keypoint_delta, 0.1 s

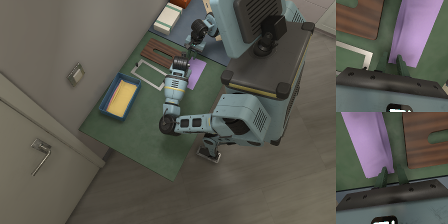R 179 1268 851, -9 98 -18, -90 0 44, 26. L 110 1266 708, 8 98 19, 90 1 -43, 26. Base. Camera 1302, 3 93 36, 100 -3 0

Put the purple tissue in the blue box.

R500509500 L498510500501500500501500500 B500500500
